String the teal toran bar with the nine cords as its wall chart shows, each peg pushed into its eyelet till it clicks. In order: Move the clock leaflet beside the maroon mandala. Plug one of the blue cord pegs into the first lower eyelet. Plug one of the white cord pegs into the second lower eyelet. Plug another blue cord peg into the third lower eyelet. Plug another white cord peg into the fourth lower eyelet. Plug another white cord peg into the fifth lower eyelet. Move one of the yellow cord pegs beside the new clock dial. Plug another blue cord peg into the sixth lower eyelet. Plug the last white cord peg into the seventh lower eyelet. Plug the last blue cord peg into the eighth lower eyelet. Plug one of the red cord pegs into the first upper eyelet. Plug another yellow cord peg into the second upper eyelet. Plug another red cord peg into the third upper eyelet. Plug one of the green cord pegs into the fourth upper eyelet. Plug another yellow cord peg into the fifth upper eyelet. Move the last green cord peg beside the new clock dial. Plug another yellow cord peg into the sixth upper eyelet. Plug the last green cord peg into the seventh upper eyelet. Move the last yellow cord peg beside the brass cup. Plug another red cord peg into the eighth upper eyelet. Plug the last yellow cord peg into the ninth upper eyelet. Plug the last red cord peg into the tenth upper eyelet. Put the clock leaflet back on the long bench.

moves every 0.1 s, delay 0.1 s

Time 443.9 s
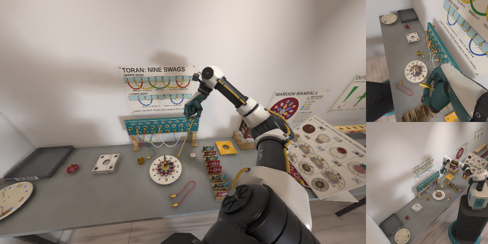C536 R513581373498584445431539561001t517534606i518557608m506545563r490543556l478542551e577564327 E455535

R468500524498542502500
R469505525497542504500
R468509525497542505500
R467512525496540507500
R465515524496539509500
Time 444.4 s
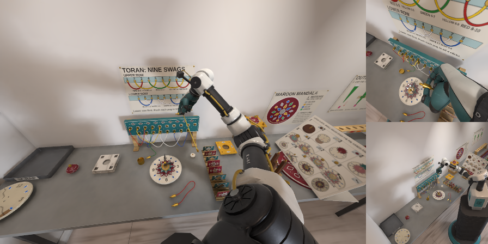C536 R496583385459580456482540590001t517534606i518557608m506545563r490543556l478542551e565578331 E455535

R465516521496536510500
R467515516496532510500
R470512512497528510500
R474510509497524509500
R477508506498520509500
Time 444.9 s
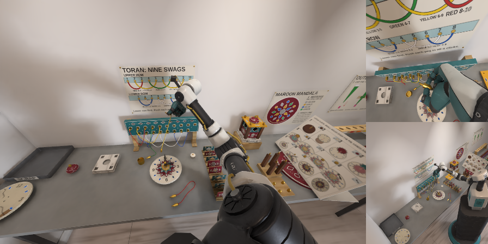C536 R480590396429568482523547585001t517534606i518557608m506545563r490543556l478542551e549593330 E455535

R478507503498517509500
R484510501498516506500
R495515501497516503500
R510518502497517498500
R525516503498518495500
